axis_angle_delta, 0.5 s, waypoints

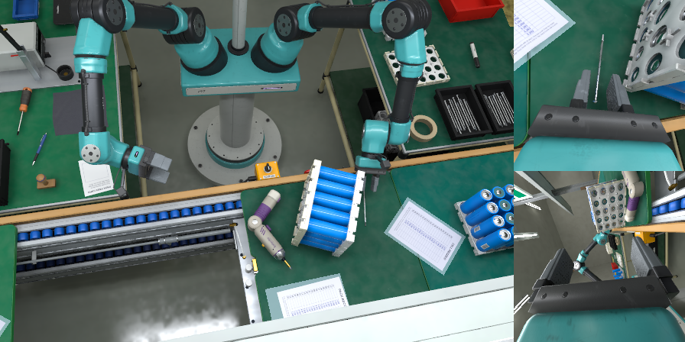R 630 -279 1074, 36 92 -19, -6 -18 -98, 94. L 658 387 896, 82 -13 -56, -15 -99 0, 29. Camera 1180 -141 2257, -41 10 -91, 10 99 7

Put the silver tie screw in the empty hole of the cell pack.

right position: 0.0 0.0 0.0
left position: 0.1 -0.1 -2.6; rotation: 0.09 0.73 -0.67 0.5; gripper: 2.4
